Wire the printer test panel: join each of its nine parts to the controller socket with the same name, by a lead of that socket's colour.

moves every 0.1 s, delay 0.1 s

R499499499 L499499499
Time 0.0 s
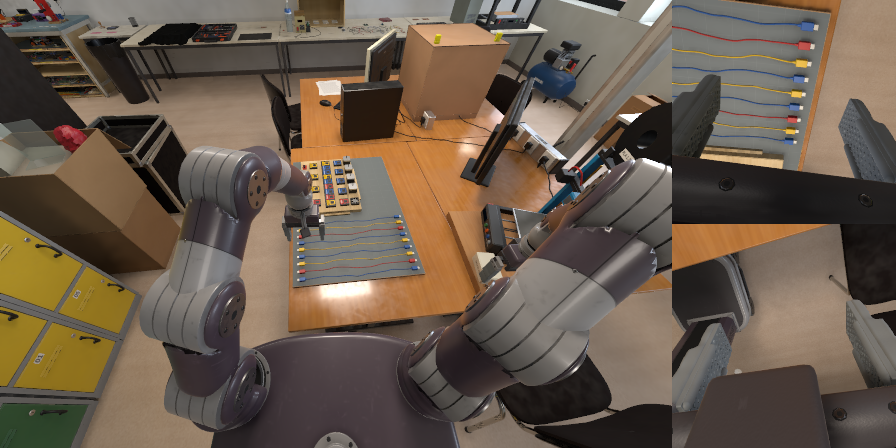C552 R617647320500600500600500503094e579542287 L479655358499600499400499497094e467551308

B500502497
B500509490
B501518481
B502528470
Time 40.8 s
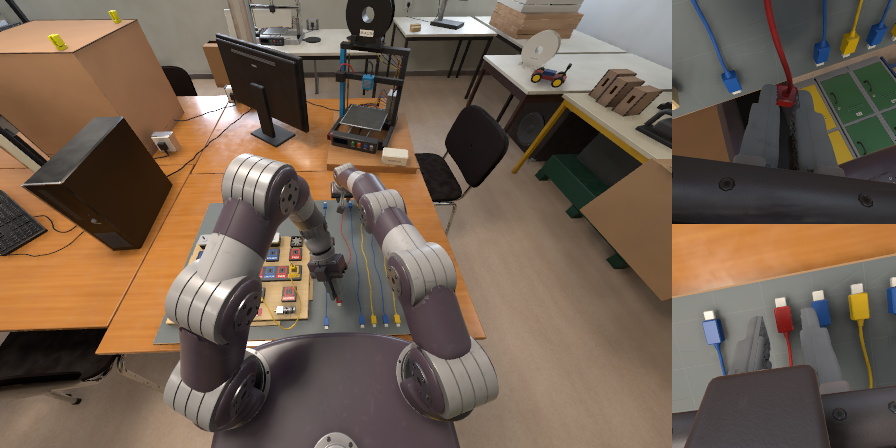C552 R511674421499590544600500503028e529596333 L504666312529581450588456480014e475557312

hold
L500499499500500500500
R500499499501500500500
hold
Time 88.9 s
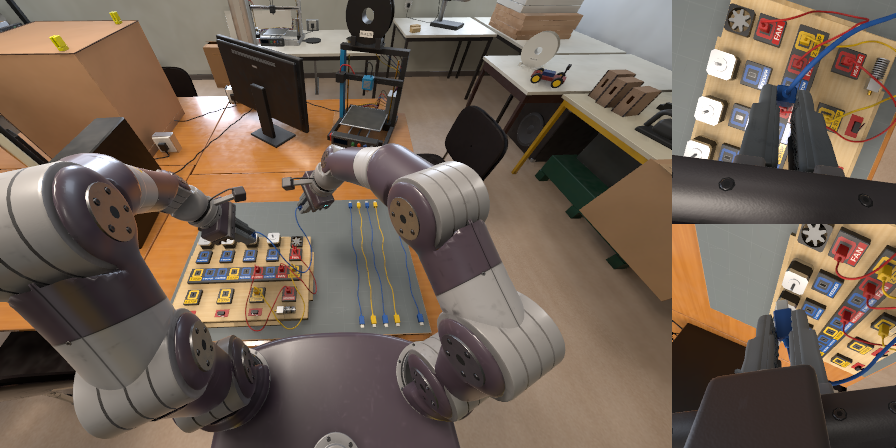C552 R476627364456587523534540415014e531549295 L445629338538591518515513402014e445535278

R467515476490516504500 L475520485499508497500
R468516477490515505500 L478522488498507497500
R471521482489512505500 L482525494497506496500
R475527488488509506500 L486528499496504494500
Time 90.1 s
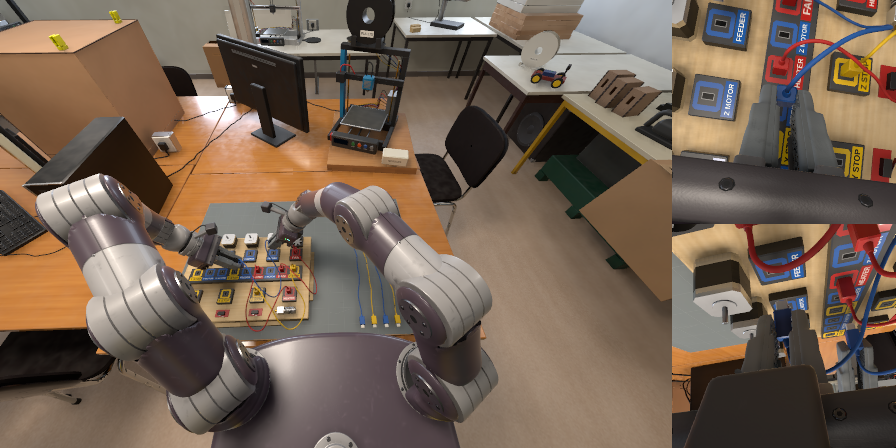C552 R450664357438578497503499400014e517577313 L429665338564577501502499400014e417565306

R501510501501500502500 L501511500500500499500
R501505500 L501505500
L500501499
hold
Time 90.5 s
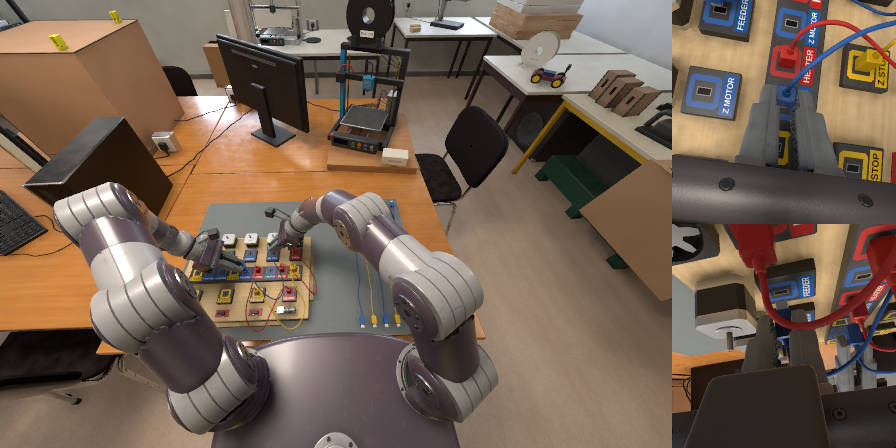C552 R450668358436577498503500400014e516580314 L429669339565576501502499400014e415568307

L501499499
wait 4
R502499499 L502498499
hold
hold
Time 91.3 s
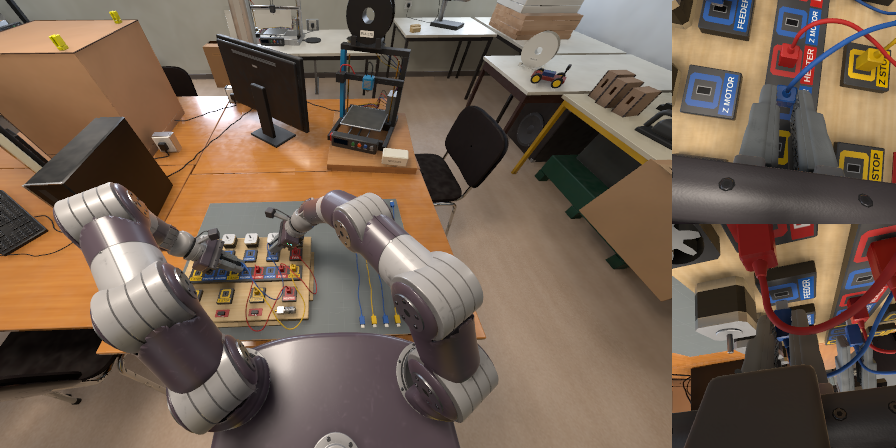C552 R450668358436577498503500400014e517580314 L429669338565576501502499400014e416568307

hold
R500501499 L500502500
R499504499 L499504500
R500505499 L500505500
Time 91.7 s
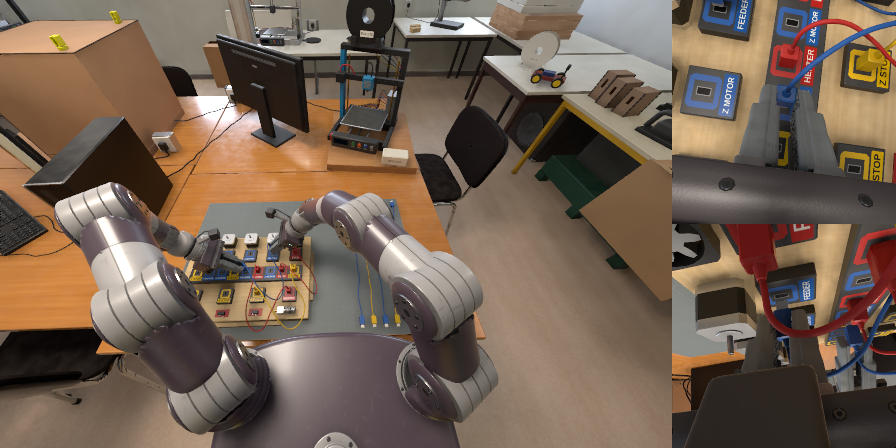C552 R450669358436577498503500400014e516581314 L429670339565576501502499400014e415569308

R501505499 L501505499
R501505499 L501505499
R501507499 L501505499
R501509499 L501506499
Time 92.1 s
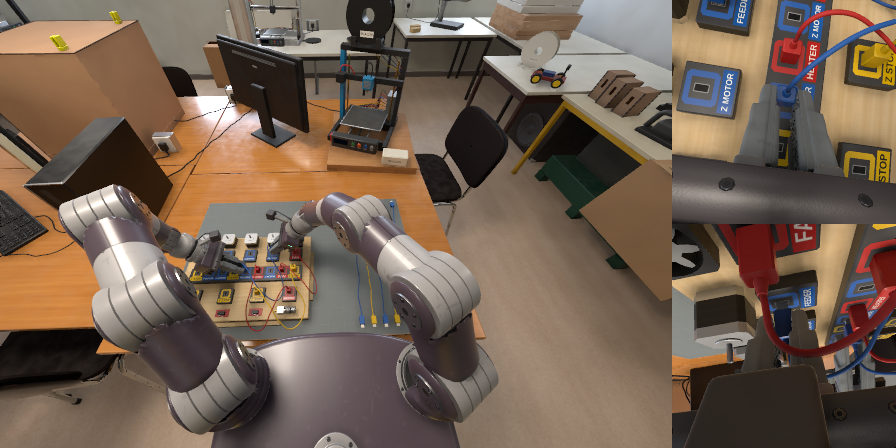C552 R449671358435576498503500400014e516582315 L428672339565576501503500400014e414570309

R501510500 L501507500
R501513500 L501509500500500501500
R501514499 L501510500
R501512499
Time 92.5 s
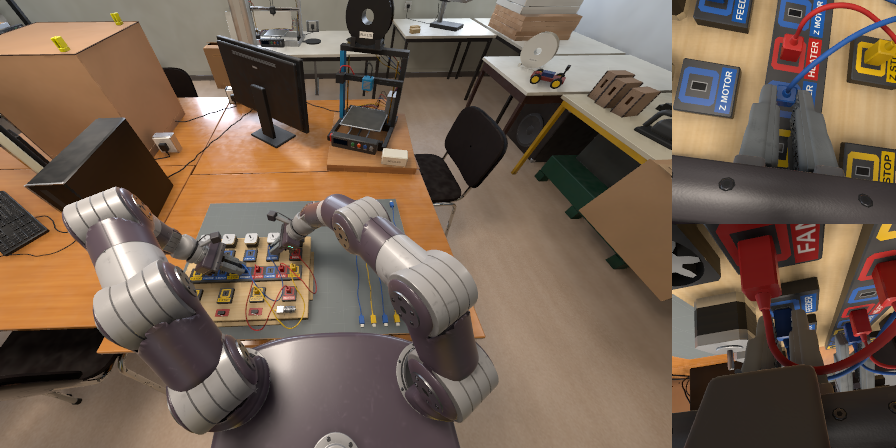C551 R449672359434575498503500400014e515584317 L428674340566575502503500400014e413572310

hold
hold
R500507499 L501504500
R500504499 L501502500
R500500499 L501500500
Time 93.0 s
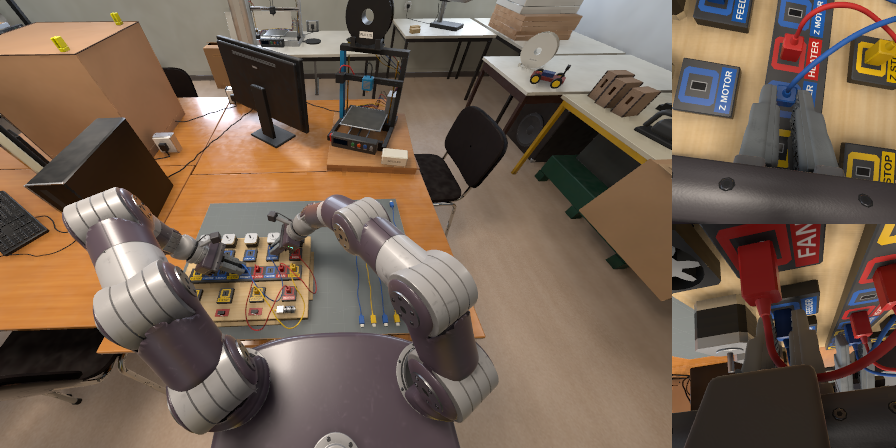C552 R449672359435576498503500400014e516584316 L428673339565576502503500400014e413572310

R500497499 L501498500
L501497500
hold
hold
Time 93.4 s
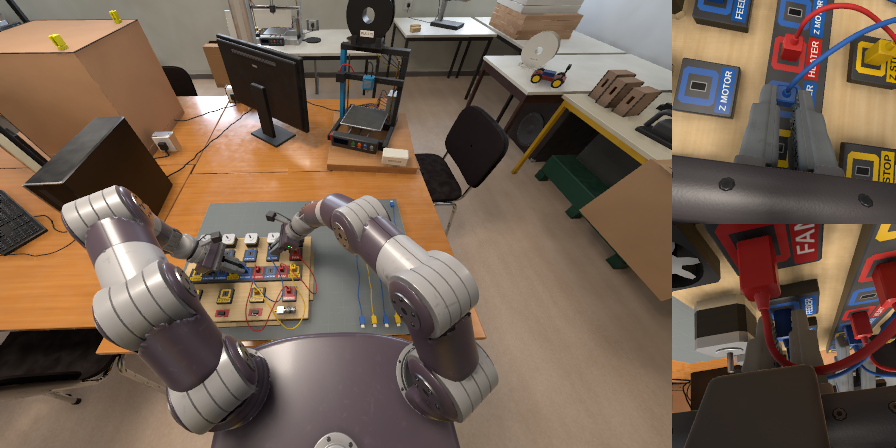C552 R450672358436577498503500400014e516583315 L429673338564576501502499400014e415571308

L501498499500500500500
R501497499
hold
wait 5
R501497499500500501510 L501499499500500500510
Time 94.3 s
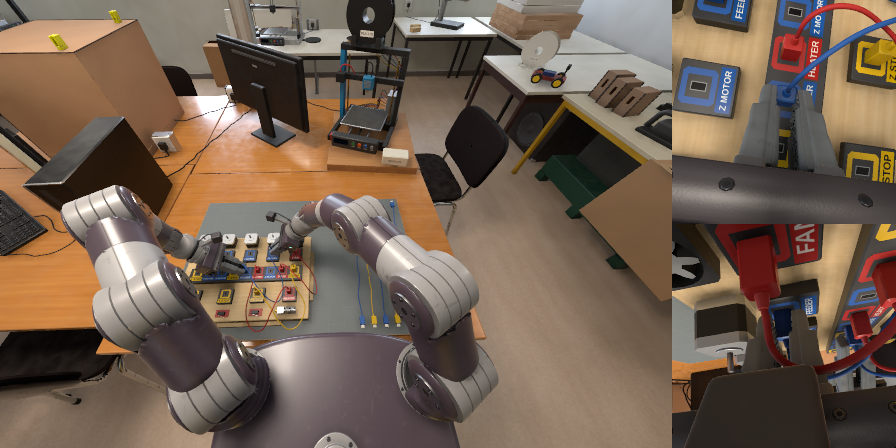C552 R450672358436577498503500400014e516582315 L429673338564577501502499400014e415571308

L501499499500500500509
hold
hold
R501499500 L500498499
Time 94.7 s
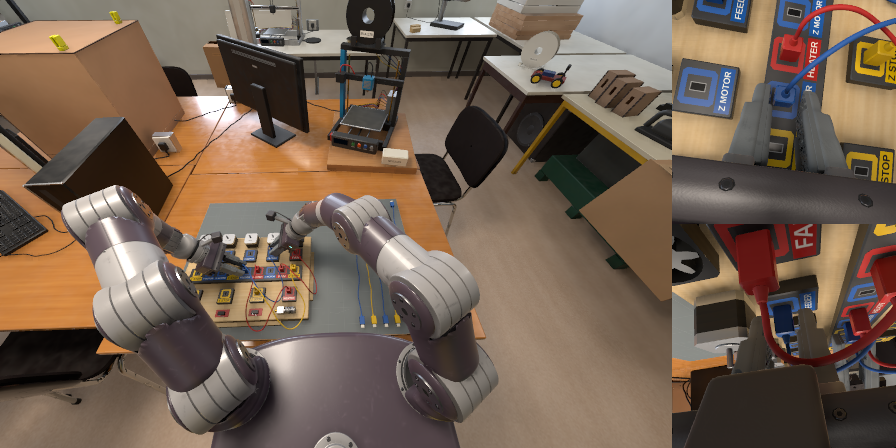C552 R450671358436577498503500400024e516582315 L429673339564577501502499400023e415571309

R502496500500500499500 L499494499
R503491499 L498489500501500500500
R505485499500500498500 L496484500501500501500
R506480499500500497500 L494479499501500502500
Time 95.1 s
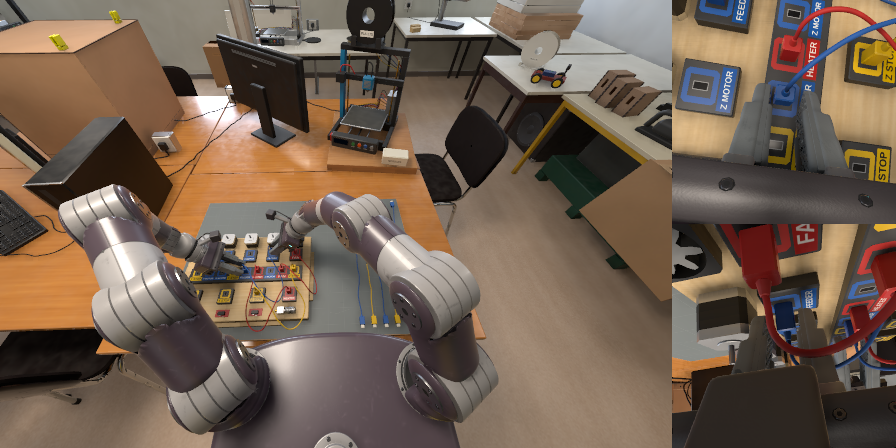C552 R450669358437577498503500400024e517580314 L428671339564577501502500400023e415568307

R507477499500500496500 L494477498500500503500
R506478499500500497500 L494478499500500503503
R505483499500499497500 L496483499500500502500
R503489500 L497489499
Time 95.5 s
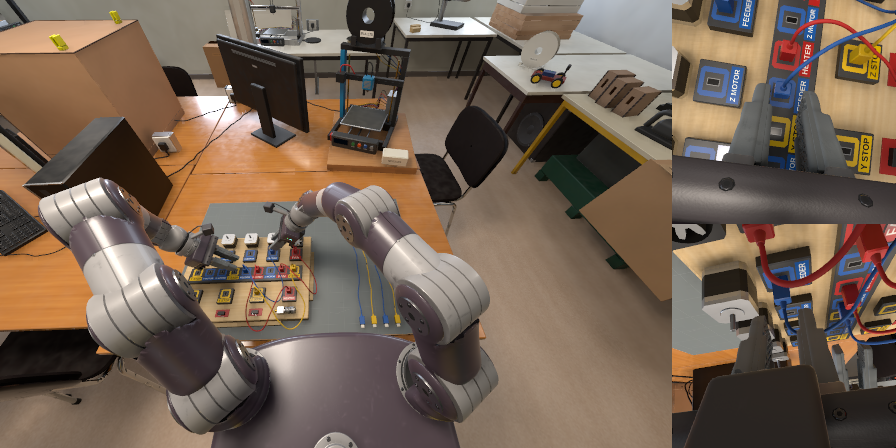C552 R453660358440580498503500400024e518573313 L425662339561579502503500400026e417562304

R502494499500500499500 L499494499
R501498499
hold
hold
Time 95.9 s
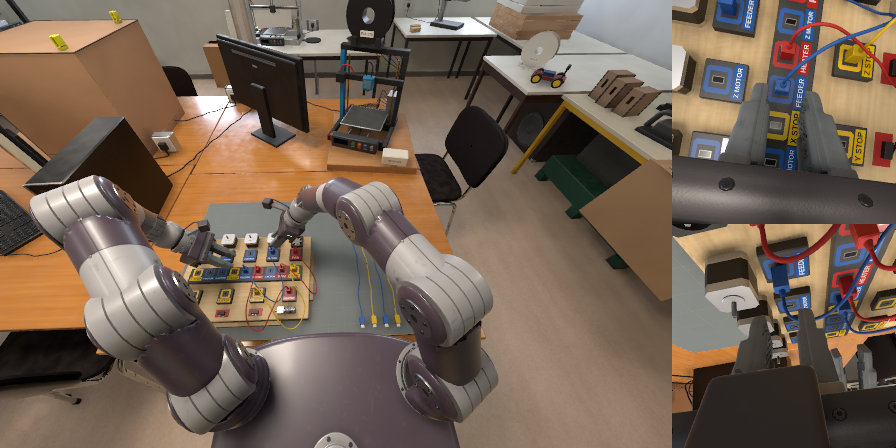C552 R453659358442581498503499400024e518572312 L424660339561579501502500400026e417561303

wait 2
R505498501502498500504 L504498499499498501503
R509497504503497499500 L509496498497496502500
R515495508506494497500 L517493496494494504500
R521494512509491496500 L523490494492491505500
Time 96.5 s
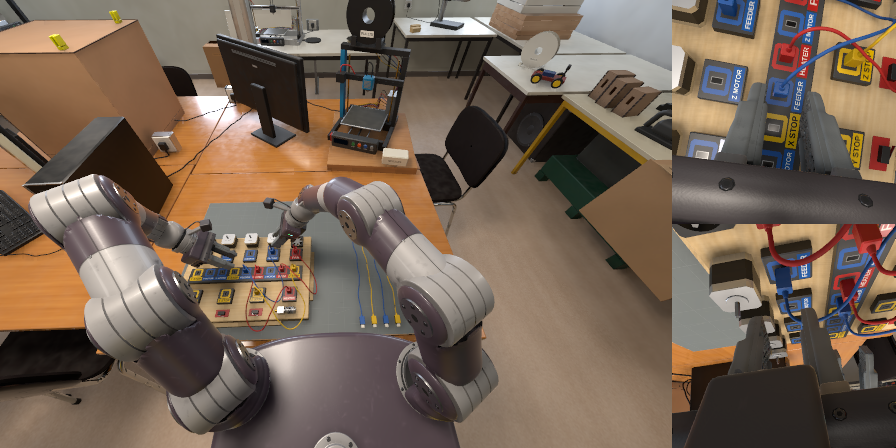C552 R455658359443582498506502400028e519571312 L427659338560580501506497400029e421558303

R527493515512489496500 L528487493490489506500
R530493517513488495500 L532485492489487506500
R531491519514488495500 L534485491487487505500
R531491519514488496500 L535485491487487504500
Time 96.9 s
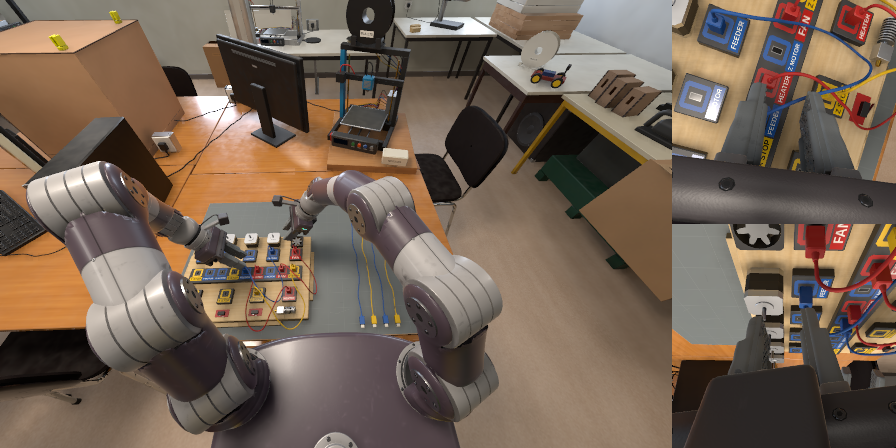C552 R466656366448585504523518404028e524568313 L438655335552585498523484404029e432550299

R531491520514488497500 L535485491486488503500
R531493519514489497500 L535484491486488503500
R533496519513489496500 L535485491486488502500
R536500517511488495500 L536487491487488502500
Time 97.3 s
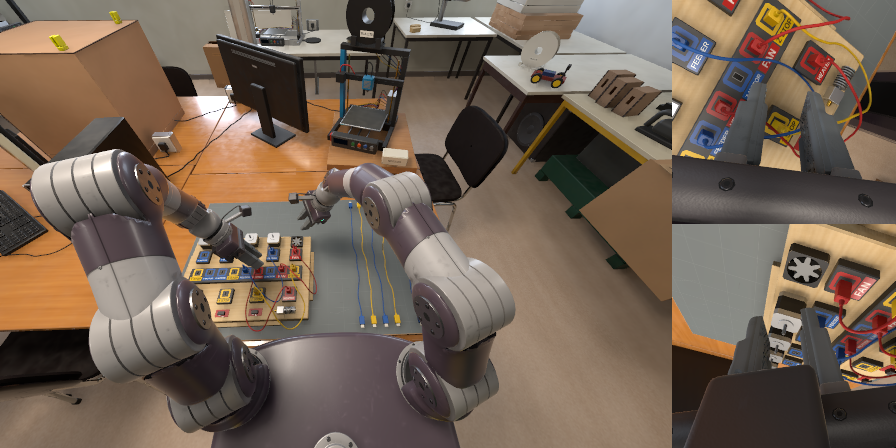C552 R479653374450586513539535415028e530566313 L452649332548587490541468415029e442544296

R539506517509487493500 L537493491488489503500
R541510517508487490500 L538499491489489505500
R542512517508487489500 L539506491490489508500
R543513517509487489500 L540512491490489509500
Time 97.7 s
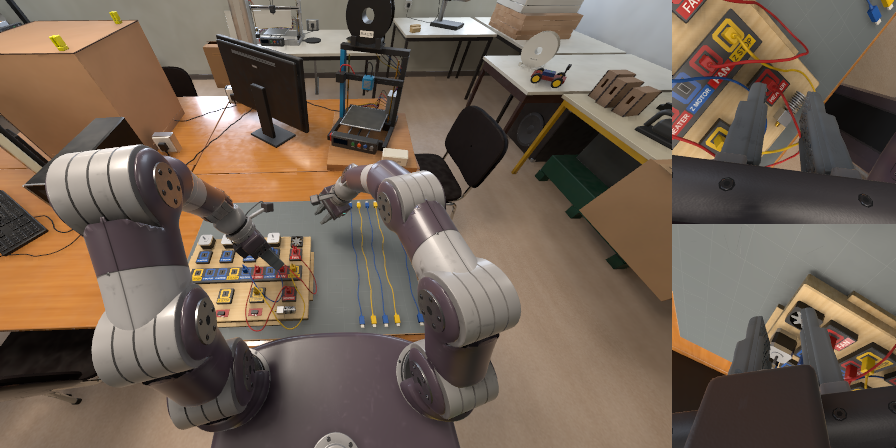C552 R495656382457589515558540429028e536569317 L467647328544588483557458429029e450542295

R544514517509487490500 L540516491489489510500
R543513518510487490500 L540518491489489510500
R540511518510488490500 L541518490488489509500
R536509518509488489500 L541517490488489508500
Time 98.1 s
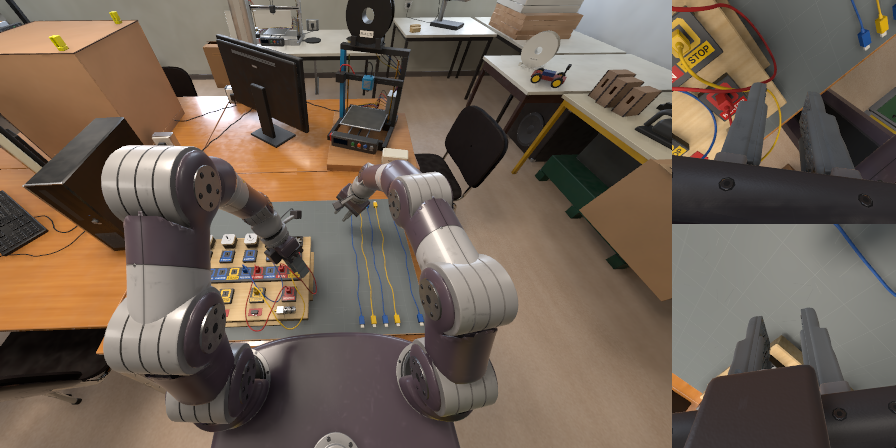C552 R513661390467592520576539447028e541572320 L483654325533591475573459446029e461545300

R532506518508488488500 L541518489487489508500
R528503517507489488500 L541517490488489507500
R525500517507489487500 L540516488489489507500
R524499518507489487500 L540515485491488508500
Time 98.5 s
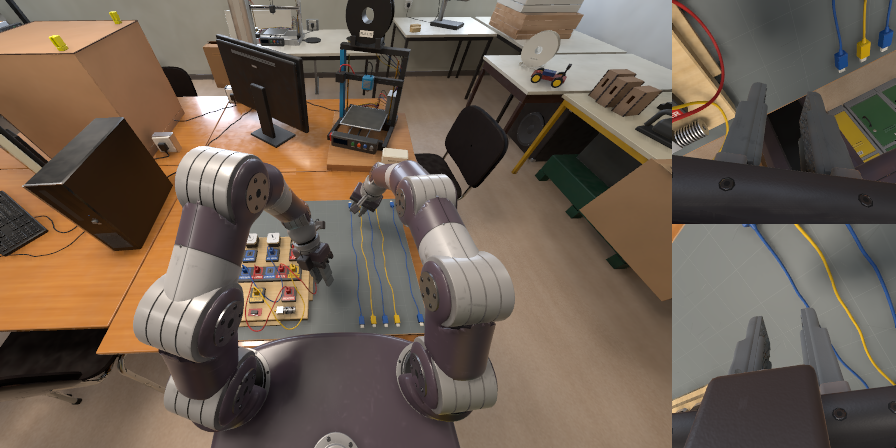C552 R526664397478594525589530465028e544575323 L500661320526589464585461466029e473552306

R522498518507489487500 L538513482494488510500
R521498518508489487500 L537512480497489512500
R521498517509488487500 L536511478498489513500
R521497518510488488500 L535511477498489514500
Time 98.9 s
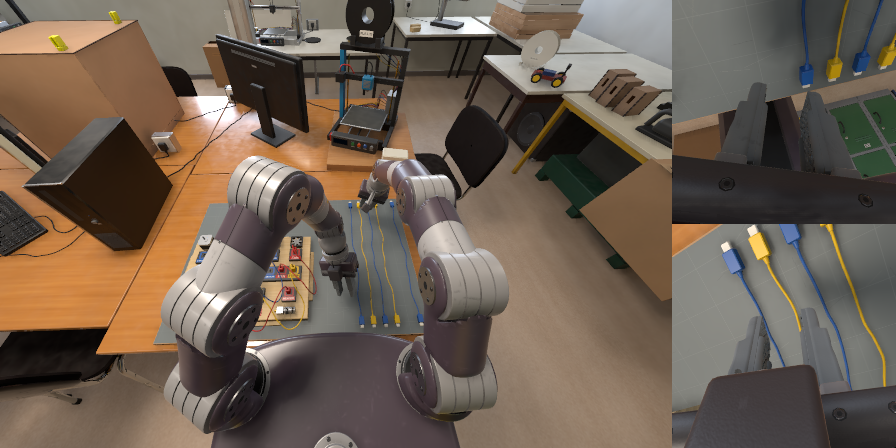C552 R535664405491594533597515483028e545577325 L515667313517590461595474483029e487556304

R519498517509489490500 L533511478497489514500
R516498514508490491500 L530512479496490513500
R511498510506492494500 L524513482496492510500
R506497506504495496500 L518513486496494507500
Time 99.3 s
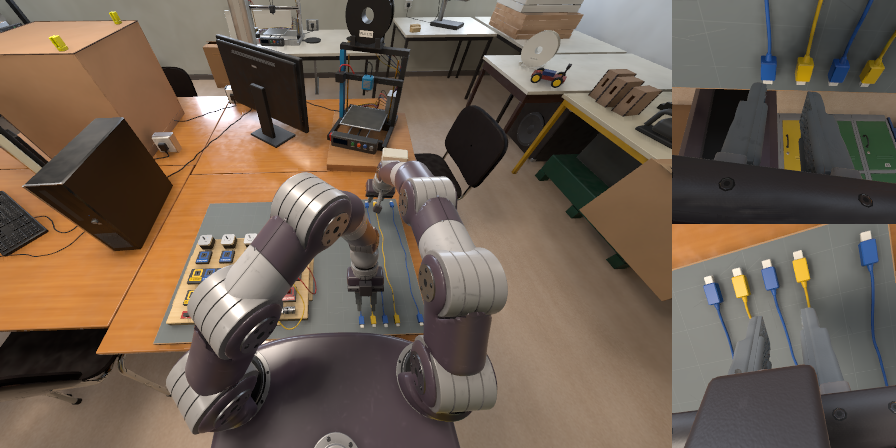C552 R543663412498590543600502500028e547579326 L528672304505591459600494498029e499562301

R502498503502498498500 L510511492496496504500
L503508496496498502500
R499499499 L500504499
hold
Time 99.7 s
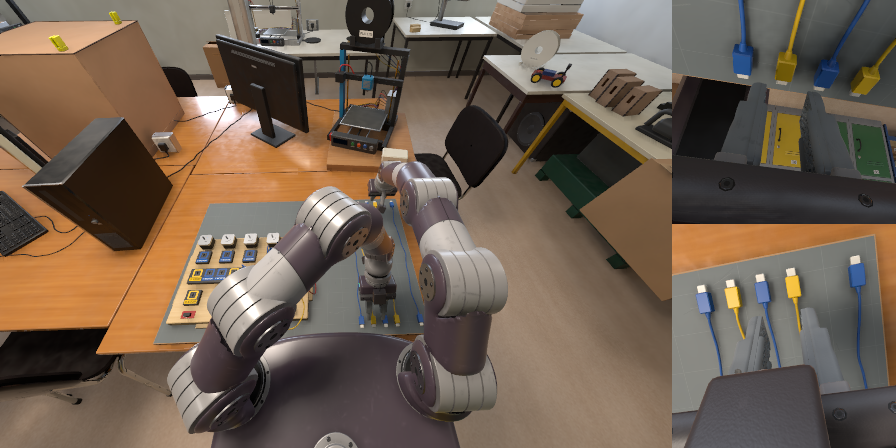C552 R544663413498589545600500504028e547579326 L532676302501589454600500503029e503567303

hold
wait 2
L499500499
R498499499 L498500499
hold
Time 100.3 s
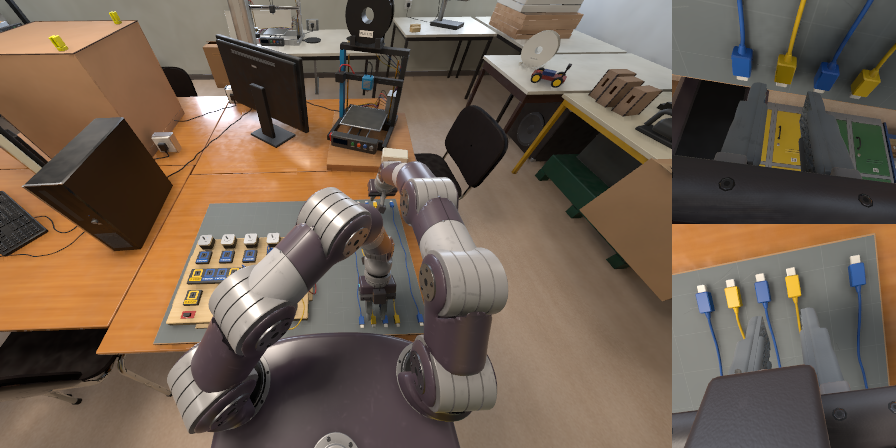C552 R544663413498589545600500503028e547579326 L532676302502589454600500503029e503567303

R498499499
hold
hold
L499500500498500500500
L499501500496500500500
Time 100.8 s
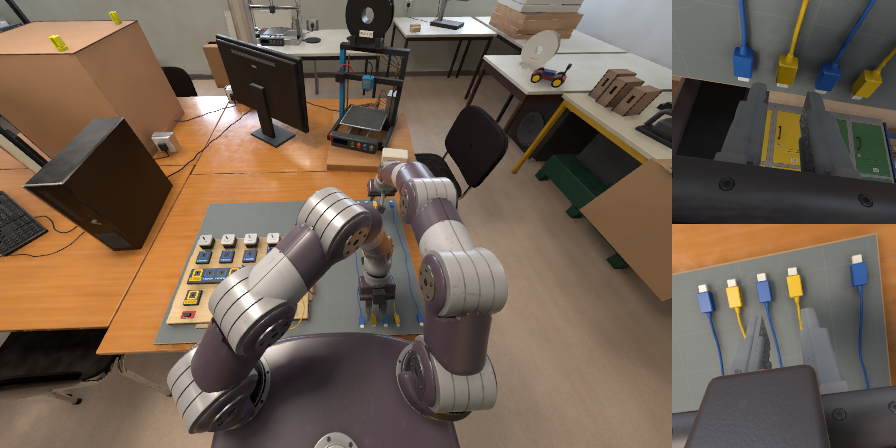C552 R544663413498589545600500503028e547579326 L531676302501589454600500503029e503567303

L499503500493500500500
L499505500489500499500
L499506501486501499500
L499507501484501499500
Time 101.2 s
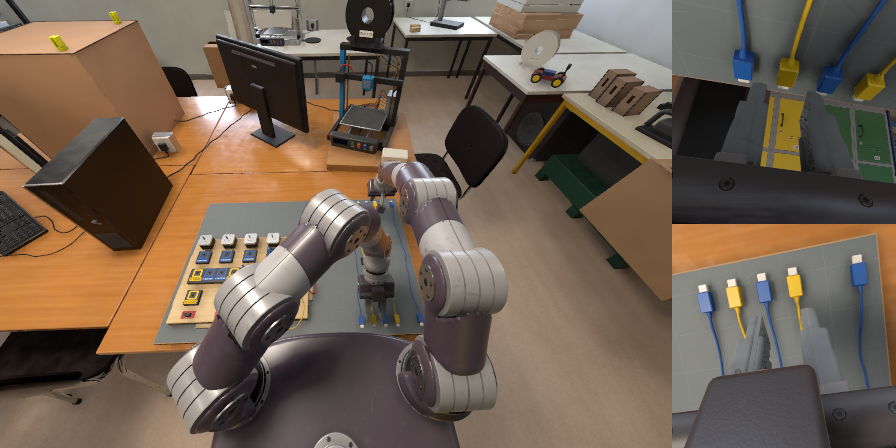C552 R544663413498589545600500503028e547579326 L531678302502582443600500503029e503574309

L498508500485500499500
L499507500487500499500
L499506500490500499500
L499505499493500500500
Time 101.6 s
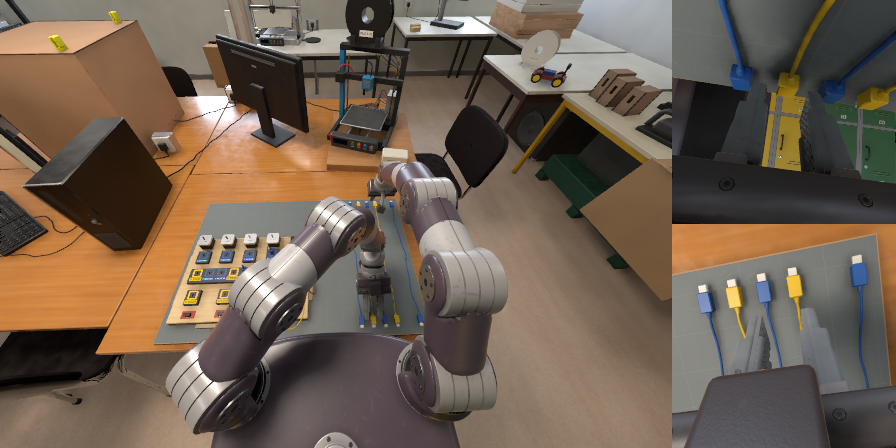C552 R544663413498589545600500503028e547579326 L531681303502569427600500502029e504586315

L499504499496500500500
L499502500498500500500
hold
hold
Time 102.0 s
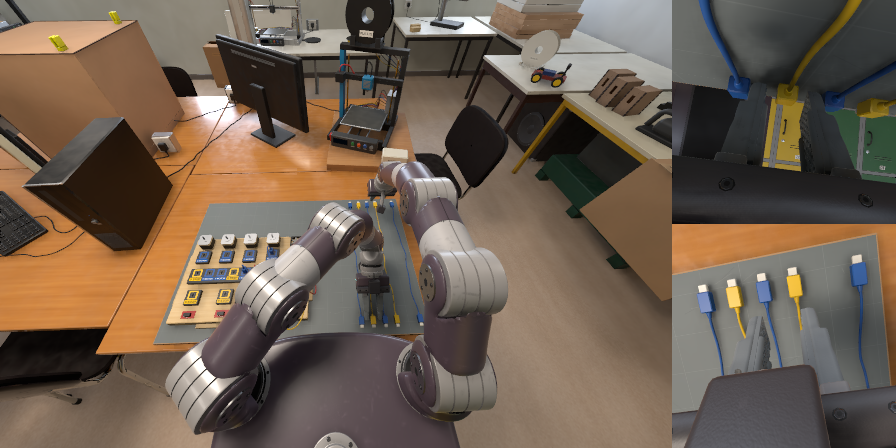C552 R544663413498589545600500503028e547579326 L531683303501564424600500502029e504589316

L500500499500500500471
hold
L499499499
hold
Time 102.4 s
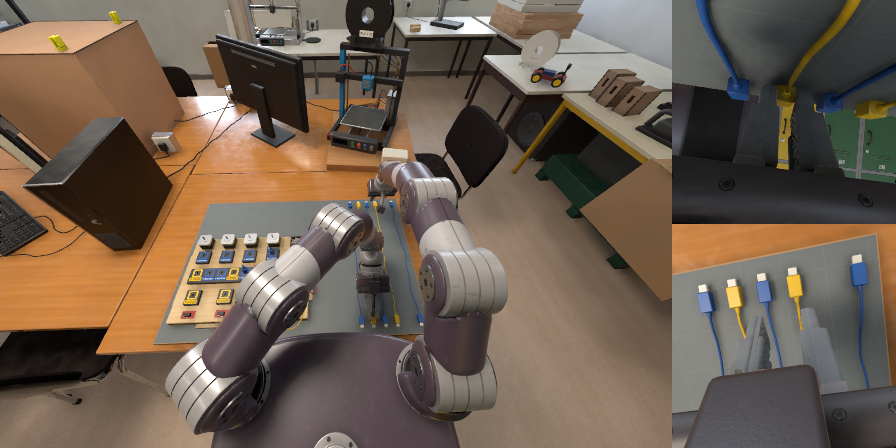C552 R544663413498589545600500503028e547579326 L531683303501564423600500502013e504590316

L499498499
L499495501502500498500
L499490503503500497500
L498484506505501495500
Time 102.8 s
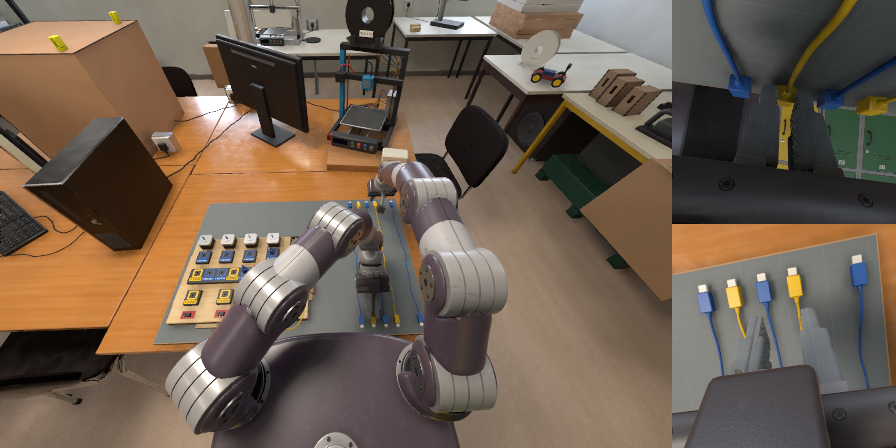C552 R544663413498589545600500503028e547579326 L531681303503566425600498502013e503587316

L496481508507503493500
L493481509509506490500
L490484508509508489500
R496500501 L488487508508510487500
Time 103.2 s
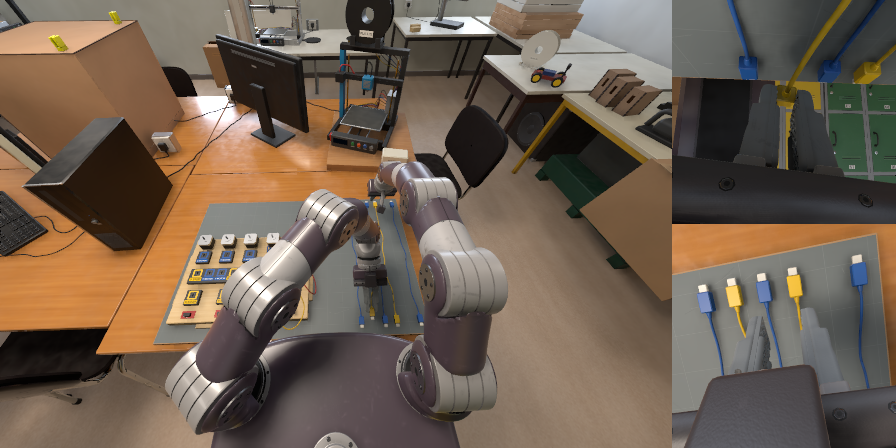C552 R544663413498589545600500503028e547579326 L529674307507573432599485494013e499576314

R491503503 L487490507508511486500
R484507506499500500500 L486492506507511485500
R478510509498500500500 L485493505506511485500
R474513512498500500500 L486493504505510486500
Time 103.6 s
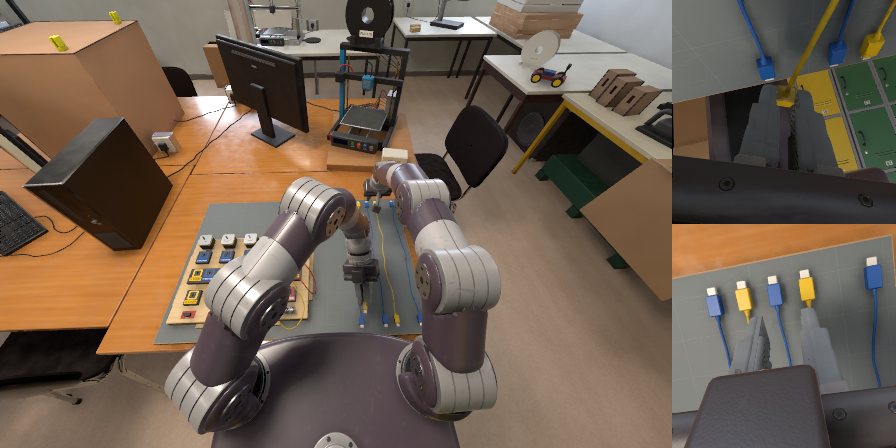C552 R538666416498590543600500503028e544583329 L523671310513577438591466477013e493569313

R473516513 L488493503504509487500
R478517510501500500500 L489493503503508487500
R484515507503500500500 L489494503502507488500
R492511504504500500500 L491495502501506491500
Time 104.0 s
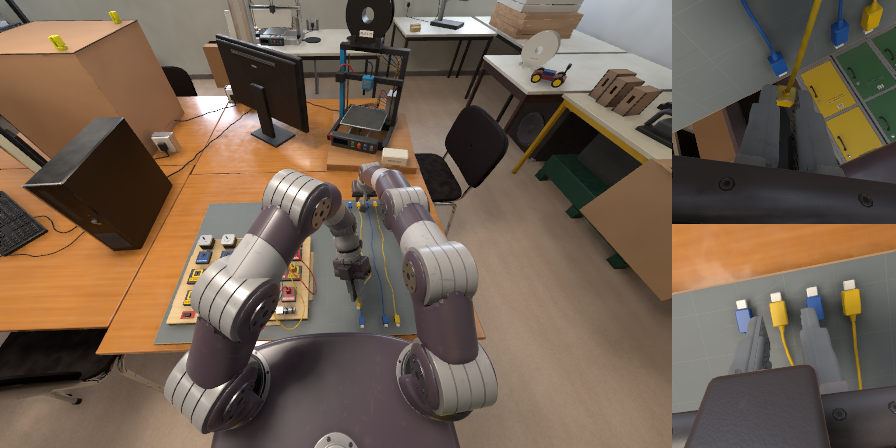C552 R529673420499590543600500503028e539593332 L519668312521577440579451465013e487566314

R497507501503500500500 L494497501501504494500
R499504500502500500500e500507498 L497498500500502496500e497500502
hold
L500499499500500500500
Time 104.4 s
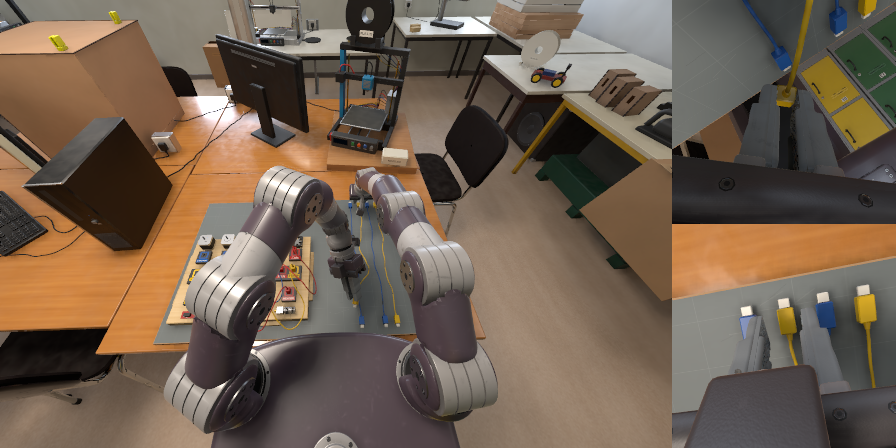C552 R528675421499589546600500503028e538595332 L517667312524576439575446462013e485565314

hold
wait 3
R501499499
hold
hold
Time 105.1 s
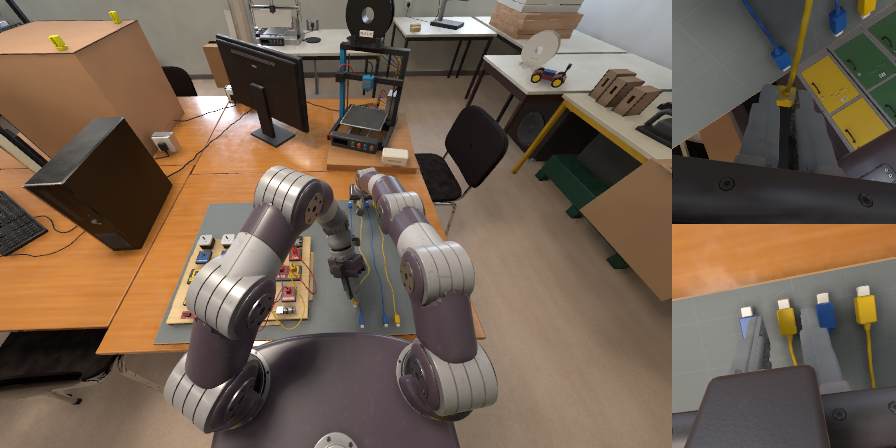C552 R529675421499589546600500503028e539595332 L517667312524576439575446462013e485565314

hold
R499499498502500500500
R499500498504500500500
R500502499508500500500
R500504500511500500500
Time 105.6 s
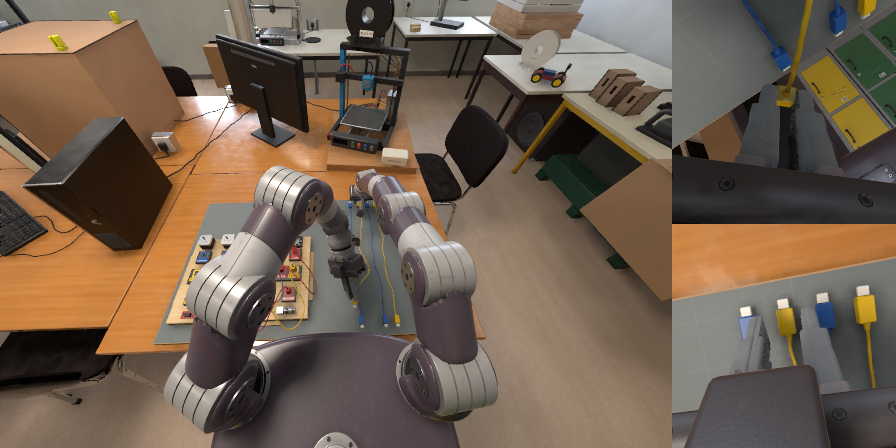C552 R529676421499587549600500503028e539594331 L517667312524576439575446462013e485565314

R500506499514500500500
R499507498516500501500
R498507498515500501500
R498506498513500501500
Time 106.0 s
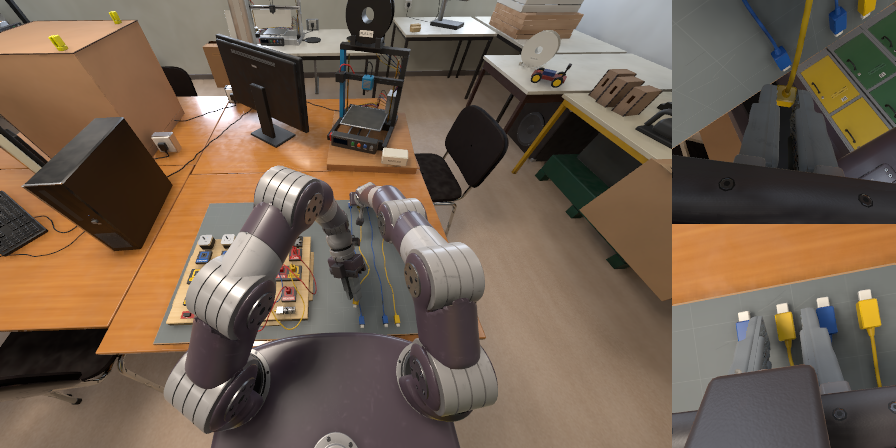C552 R529679421498575566600500503028e539600324 L517667312524576439575446462013e485565314

R499505499511500500500
R500505498508500500500e502527484
R500504498505500500500e501516491 Le499502500
R500501499503500500500e500506498
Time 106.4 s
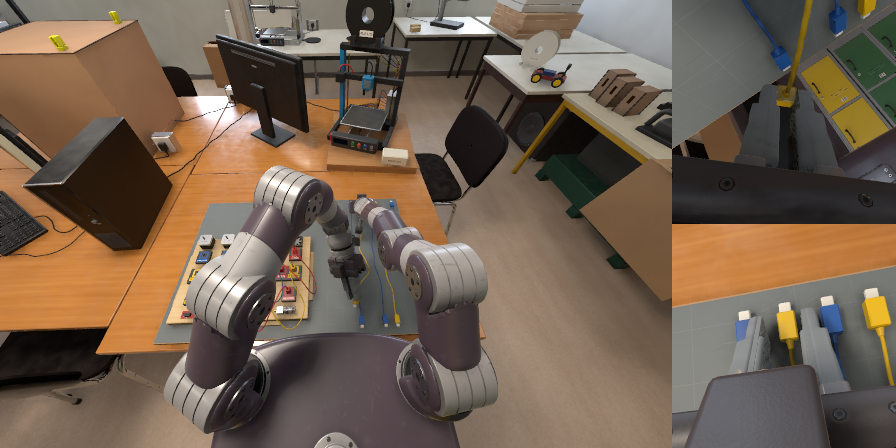C552 R528681421498566575600500503028e540610317 L517667312524576439575446462013e485565314

R499500499
hold
hold
R500498499500500500472
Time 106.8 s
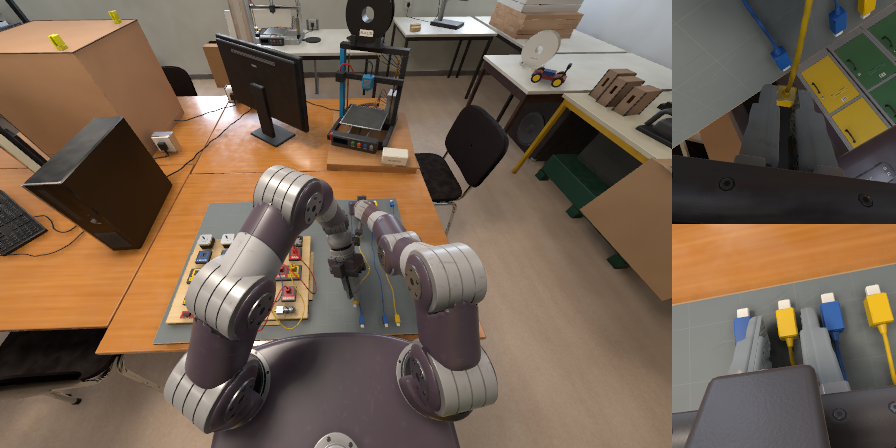C552 R528681421498564576600500503028e540610317 L517667312524576439575446462013e485565314

hold
hold
hold
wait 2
R500494497499500500500 L497496499502501499500
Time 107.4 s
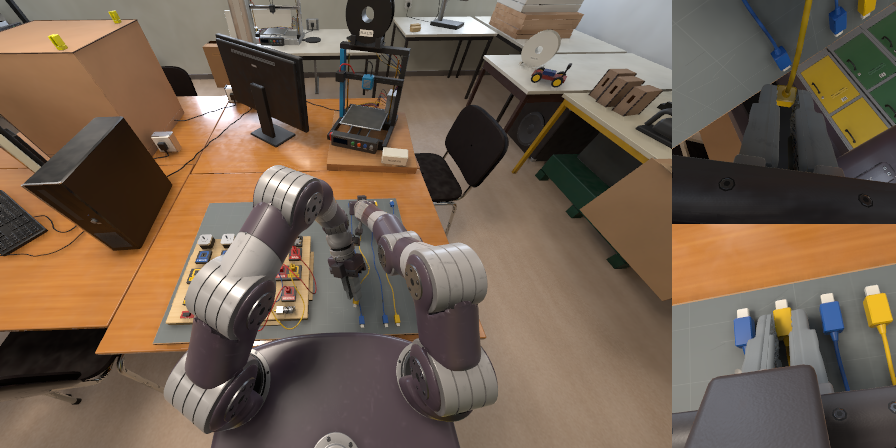C552 R528681421498564576600500503014e540610317 L517667312524576439575446462013e485565314

R500488494497501500500 L493491500504502498500
R498477489495502501500 L488483501507503497500
R495468484493502502500e496446505 L483477501509504496500e492487491
R491460479491504503500e497462505 L478471502512505494500e478467479
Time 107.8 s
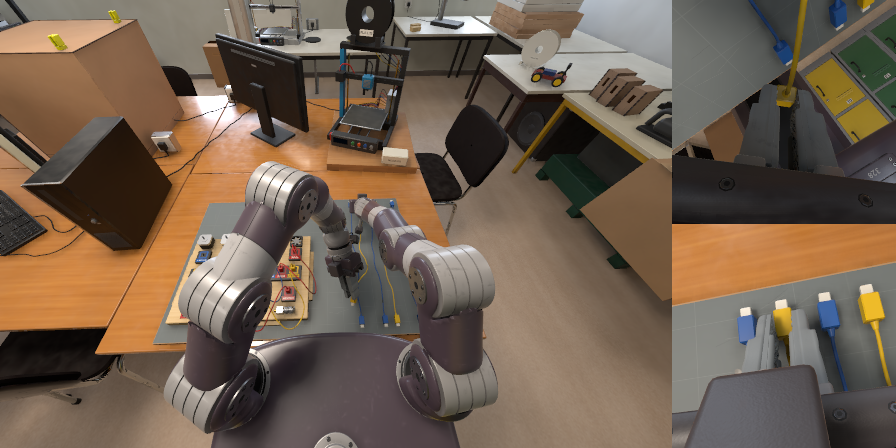C552 R528675418499568573600501501014e539597317 L514662313524579444572446456013e481558310

R488456474489506504500 L476467502514505492500
R484456470489507507500 L474465502514506491500
R483454471490508507500 L475464502513507490500
R483456472490509508500 L475464503512507489500
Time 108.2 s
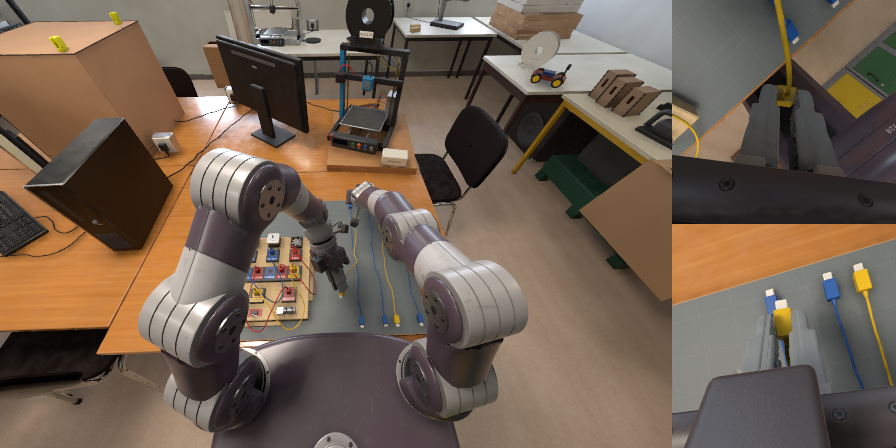C552 R523659408499577564599508492014e538581310 L504650314531585457561448441013e470545298

R482456472491509508500 L475464503511507489500
R482456472491508509500 L474466503511506490500
R481455472491508509500 L471469504512506491500
R480459473492508509500 L466475507512506494500
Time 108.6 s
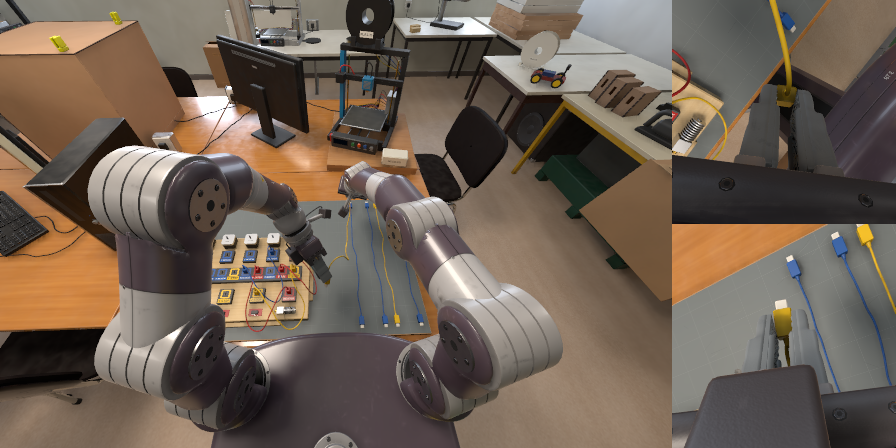C552 R516641397496584554596518479014e537568302 L494636316541585469548450427013e460537285

R477465473492509510500 L461481510513506497500
R472474474491510511500 L456487512515505500500
R467481475491511512500 L452491513516505502500
R464488476492511513500 L450492514516504503500
